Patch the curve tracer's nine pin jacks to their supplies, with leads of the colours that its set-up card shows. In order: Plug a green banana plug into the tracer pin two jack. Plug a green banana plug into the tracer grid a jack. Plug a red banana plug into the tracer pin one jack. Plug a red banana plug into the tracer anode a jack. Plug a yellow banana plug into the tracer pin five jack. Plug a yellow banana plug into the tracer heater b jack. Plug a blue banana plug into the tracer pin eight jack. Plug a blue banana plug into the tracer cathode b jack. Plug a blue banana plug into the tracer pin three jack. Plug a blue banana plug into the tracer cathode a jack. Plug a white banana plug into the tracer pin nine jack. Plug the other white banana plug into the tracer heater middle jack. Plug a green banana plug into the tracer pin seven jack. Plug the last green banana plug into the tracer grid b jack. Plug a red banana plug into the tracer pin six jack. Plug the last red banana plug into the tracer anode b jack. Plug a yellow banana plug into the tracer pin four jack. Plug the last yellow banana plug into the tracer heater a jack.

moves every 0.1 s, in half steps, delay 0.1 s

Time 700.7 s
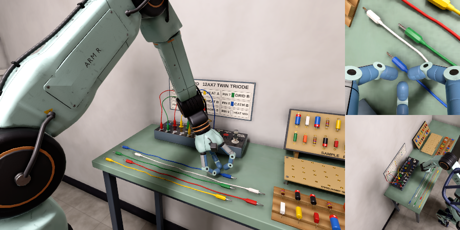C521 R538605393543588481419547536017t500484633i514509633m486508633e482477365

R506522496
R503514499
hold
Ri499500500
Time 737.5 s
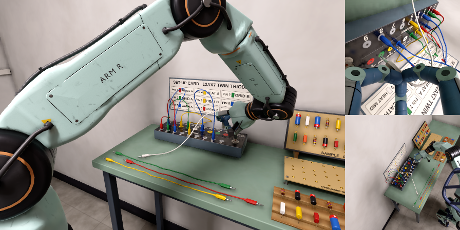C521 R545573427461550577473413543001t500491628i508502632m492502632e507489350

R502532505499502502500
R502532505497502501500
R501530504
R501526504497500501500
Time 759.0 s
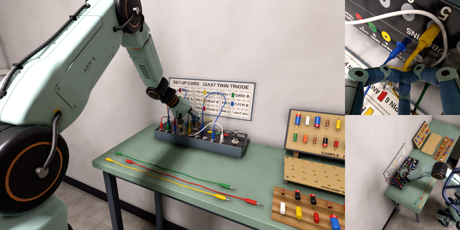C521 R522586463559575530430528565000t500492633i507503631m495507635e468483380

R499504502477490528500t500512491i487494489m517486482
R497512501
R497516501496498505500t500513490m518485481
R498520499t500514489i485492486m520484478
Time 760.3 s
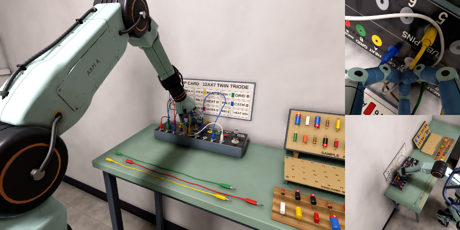C521 R522589464545586524422524558000t500492632i507502630m495507635e470486381

R497486497t500492500i507506502m491502498
R488468493t500491501m490502499
R477454487500502500500
R462442471500506506500t500499501m497501501
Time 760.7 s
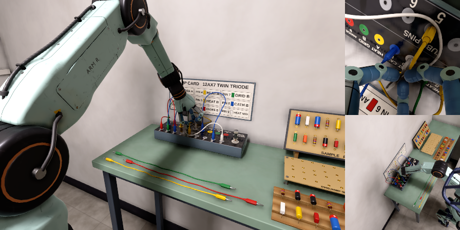C521 R521585463544587523422525558013t500485632i512507632m488507632e469483379

R444436454500510513500t500501500
R433452438500520523500m501500500
R429474432500528534500
R431490432499532538500
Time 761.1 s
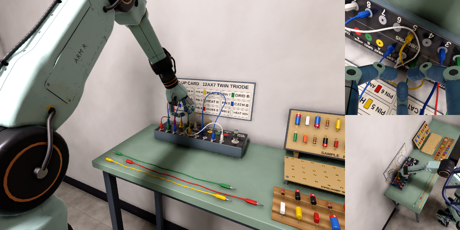C521 R510573453538590520425517564017t500484633i514508632m485508633e464472370

R433500439500534540500
R433506450500534542500
R430508460500534542500
R428514470500534542500
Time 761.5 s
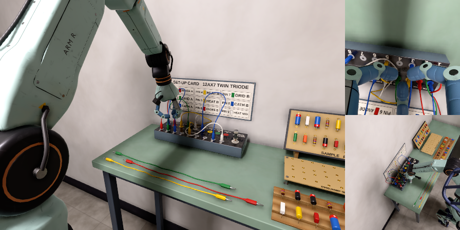C521 R492573439511598514444495582016t500484633i514508632m486508633e462464360

R427518478500536542500
R428524482500534542500
R427532484500534542500
R424542487502534541500
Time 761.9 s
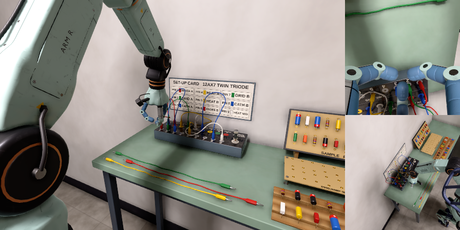C521 R478576435488598514467483593016t500484633i514508632m486508633e462464359

R420550486502534541500
R416560485500530536500
R417566483501524528500
R425566484500514517500
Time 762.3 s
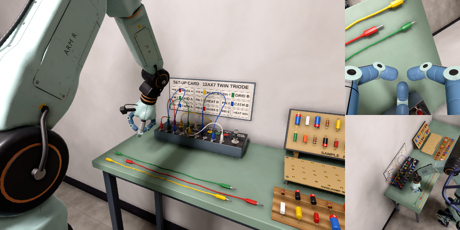C521 R460587431464591520496477597016t500484633i514508632m486508633e464466362

R441560487
R460550492
R482538496
R494522498
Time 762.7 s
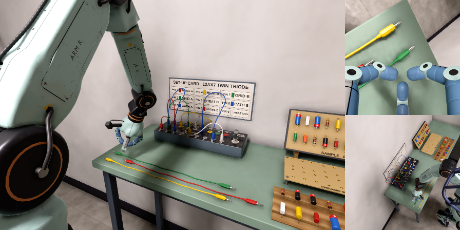C521 R446600429459588522503477597016t500484633i514508632m486508633e463471369

R498508499
hold
hold
R492506499500506500500
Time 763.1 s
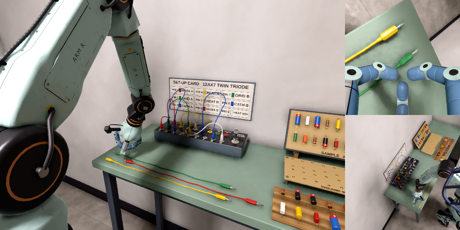C521 R445602429459588522503477597016t500484633i514508632m486508633e463472371

R485514501500510500500
R485522501500512500500
R487526502500510500500
R492522499500506500500
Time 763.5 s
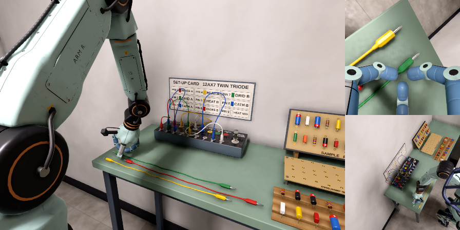C521 R442607429461588526511477597016t500484633i514508632m486508633e462474373

R498516499
R500508500
hold
Rm499499501
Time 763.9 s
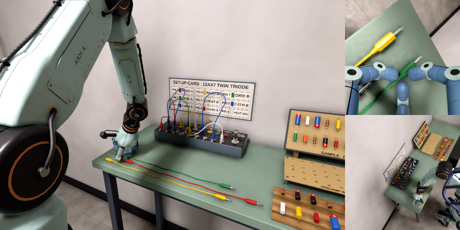C521 R442608429461588526512477596016t500485632i515509632m487509632e462475374

Rt500499501i499499502
Rt500504501i497498502m503497501
Ri497498501
R500508500t500504500i496498501m504497500
Rt500505500m505497500
R500508500t500500499m505497500
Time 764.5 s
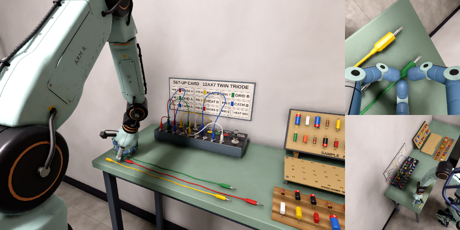C521 R442608429461588526512477596010t500488633i514509632m490505633e462475374

Rm502499500
Rt500503498i497498499m503498497
Rt500508496i492495495m508495493
Rt500509495i490494494m509494492
Rm509494492
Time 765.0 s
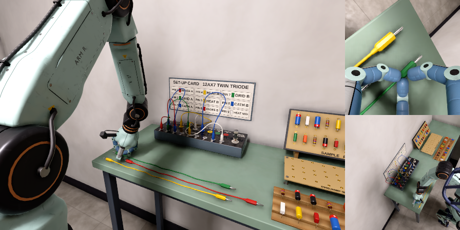C521 R442608429461588526512477596007t500489632i513508631m493505633e462475374

Rt500508495m510493492
R499498502t500508495i495498498m510492491
R499490502t500508495i494498498m511491490
R499480502i495498498m510491491
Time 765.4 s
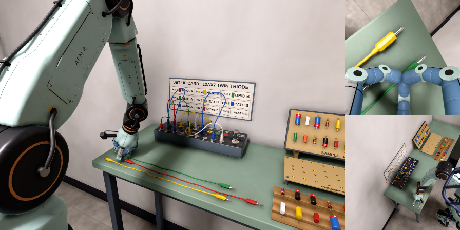C521 R442608429461588526512477597001t500492632i508504627m494506633e462475374

R500472500t500507496i497499499m509492492
R500466500
R500466500i496499499
R500480500
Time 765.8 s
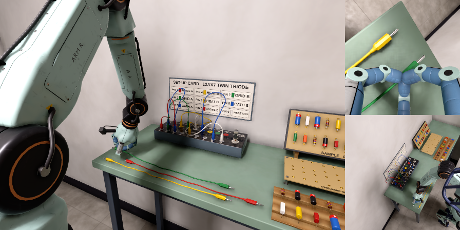C521 R442602429461588526512477597001t500492632i508504628m494507633e460470369

hold
hold
R515482499499498496500
R534462500500496489500
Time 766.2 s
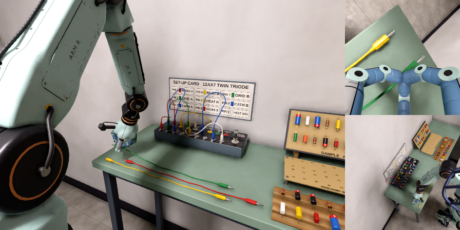C521 R442600429461588526512477597001t500492632i507504629m494507633e460470369

R551444499498490476500
R564436500495486462500
R568442501493484455500t500508494i495498497m511490490
R566450505492482450500t500509494i493497496m512490489
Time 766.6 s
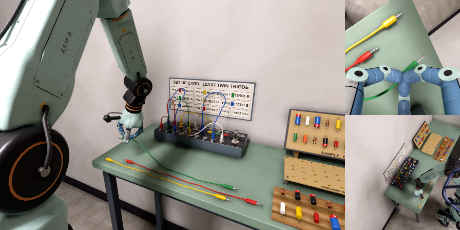C521 R453589428475594522502477597001t500492632i507504629m494507633e458463360

R560458505492482450500t500510493i492496495m514489488
R556464505492482450500
R552470504493482449500
R547474504493482449500t500511493m514488487
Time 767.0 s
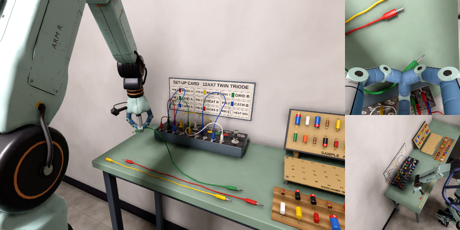C521 R467580429507598517482485597000t500492632i507503629m495507634e455459355

R545474504493482449500
R544476503493482449500
R542478502492482450500
R542480500492482450500t500511492i491496494
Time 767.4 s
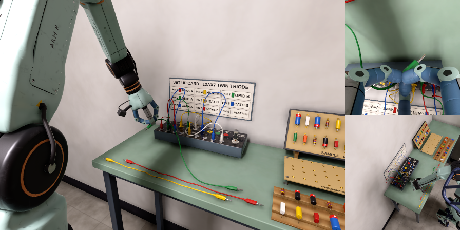C521 R478574430541590516466499594000t500493633i507503629m495507634e451459356

R545484499493482449500
R547484500493482449500
R551484501492482450500
R558486500492482452500
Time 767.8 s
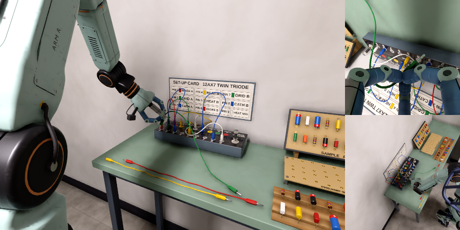C521 R491568430572567520456521587000t500493633i507503629m495507634e450462361

R572486501494484457500
R589488502496488464500
R602492511499494480500
R606498519498498493500
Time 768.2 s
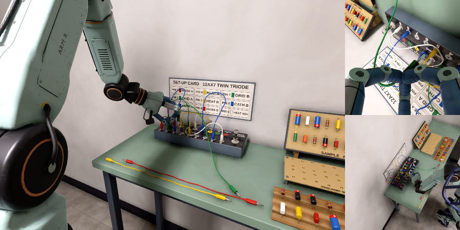C521 R508565431585545526456537582000t500493633i507503629m495507634e455466365

R592514523
R569532521
R538538514
R513536505
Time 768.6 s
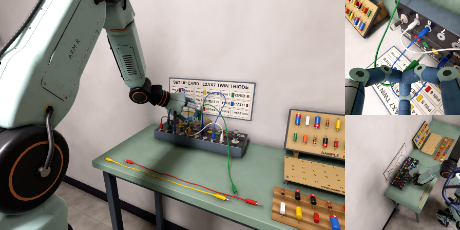C521 R526569436586544526456538582000t500493633i507503629m495507634e462471370

R503522499t500510493i493497495m512488488
Rt500508494i494498497m510489490
hold
R500500500
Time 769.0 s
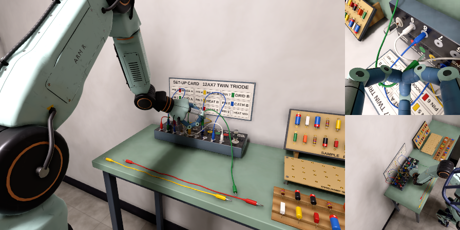C521 R527573436586544526456538581000t500493633i507503630m495507634e463473372

hold
R500502500
R501512503502500501500
R503524503
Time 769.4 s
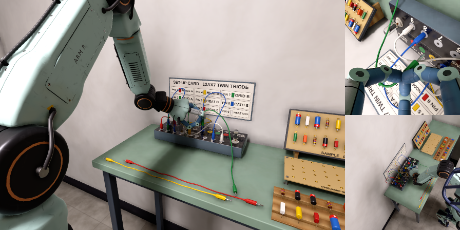C521 R527573437586544526456537582000t500493633i507503630m495507634e463473372

R503530503504502501500
R501530504
R501528504503502503500
R502524505
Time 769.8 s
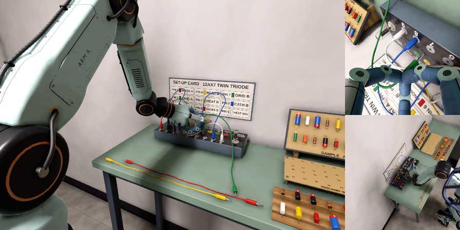C521 R527580437586544526456535583000t500493633i507503630m495507634e464477376

R506518506
R511514510
R510508512
R509508510
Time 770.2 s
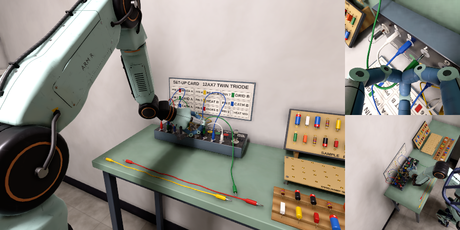C521 R529583439585545526457534583000t500493633i507503630m495507634e466480378

R509506510
R508506507
R503506503
R498504499
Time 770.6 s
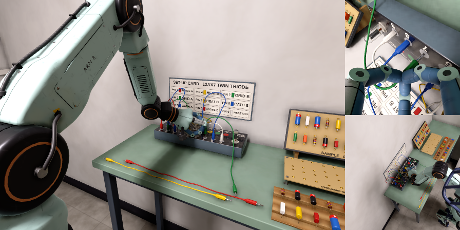C521 R531585441585545526457534583000t500493633i507503630m495507634e467483380

R497506497t500509493i493497495m512489488
R499506497t500508494i494498496m511489490
hold
hold
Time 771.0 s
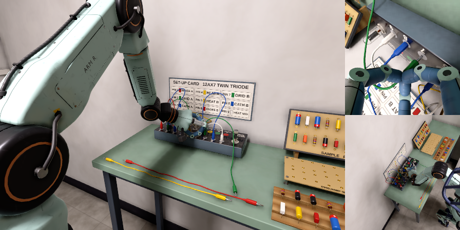C521 R530586441585545526457534583000t500493633i508503630m495507634e467483380

R500502500
hold
Rt500509494i493497496m511489489
Rt500510493i492497495m512488488
R500502500t500511492i491496493m514488486
Ri490496493m514487486
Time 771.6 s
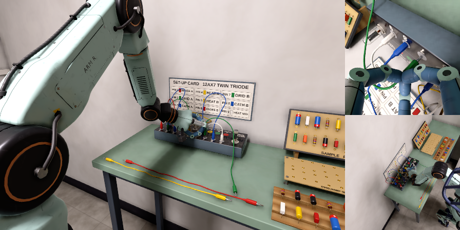C521 R530586441585545526456534583000t500493633i507503630m495507634e467483380

R500502500498500506500t500514489i487494489m518485481
R503500499489498524500t500517486i484492485m521483476
R503498497484496539500m521483477
R503498499481494546500t500515488i485493487m519484479
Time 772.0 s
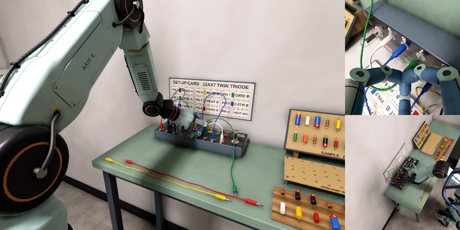C521 R530586440579556524452534581000t500494633i507503630m495508634e467481378

R500498500480492548500t500514489i486493488m519484480
R499498502481492546500t500516487i484492486m521483477
R502498501482494544500i483491485m522482475
R502500501481494546500t500513490i487494489m517484481
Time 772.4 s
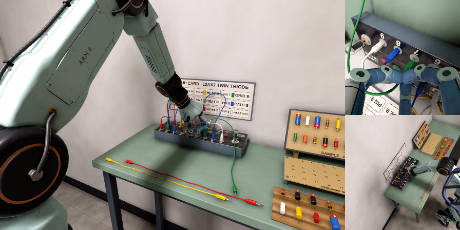C521 R530586440555582517438526574000t500494632i507503630m495508635e470475371

R499502502482492544500t500512491i488494490m517485482
R497508503490494528500
R497514501
R499520497t500514489i486493488m518484480
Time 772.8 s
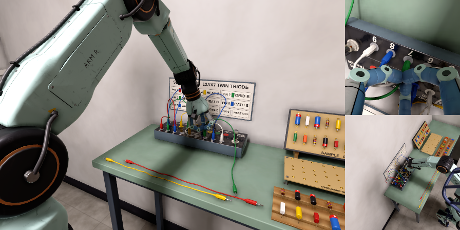C521 R530587441533594511430517569000t500494632i507503630m495508635e476478371

R501526498t500516488i485492486m520483477
R501532498t500517487i483491485m522482475
R501534498
R499534497
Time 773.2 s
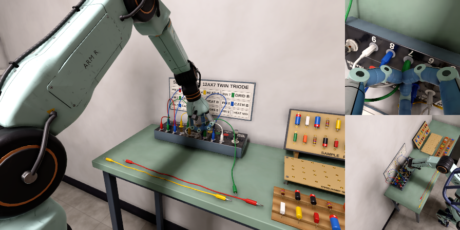C521 R530587441533594512430516569000t500494632i507503630m495508634e476479371

hold
hold
hold
hold
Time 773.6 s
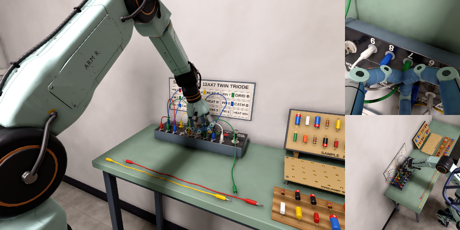C521 R530588440533594511430516569000t500493632i507503630m495508634e476479372

hold
R500512500t500516488i484492486m521484477
R499500502t500509493i490495492m513489485
R499494502t500497498i500501499m500497494
R496486501t500491500i506505502m492501498
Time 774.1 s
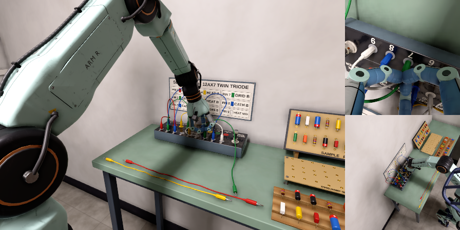C521 R531588441532594510430516569000t500493632i507503630m496508634e476479372

R490468498t500490501i507506503m490502499
R487452495t500492501m490501501
R483428488498500499500t500498501m495500501
R482412479494498498500m499500501
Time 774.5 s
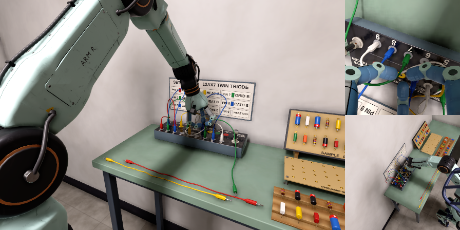C521 R528578439533594510430517569018t500482633i514508632m485508632e473473367

R490418456490494498500t500501500
R501440432485492499500m501500500
R511466410482492498500
R515488401480490497500
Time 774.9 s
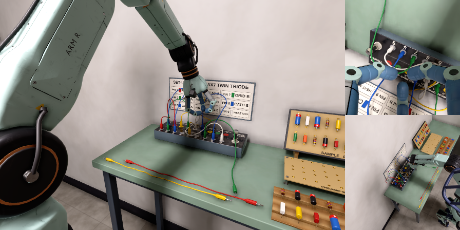C521 R527564428534594504427523564017t500483633i514508633m486508633e469466359

R516500397478490496500
R516504397476490496500
R516510397476490496500
R515518399478490496500
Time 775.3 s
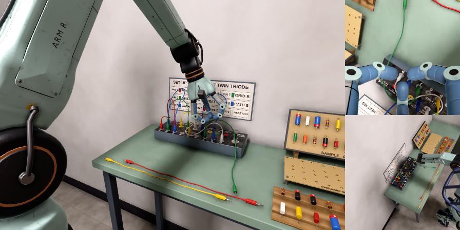C521 R531564405537593492423535554017t500483633i514508633m486508633e467460350

R514538409480490497500
R511562423482490496500
R507584445484492496500
R505594463488496498500
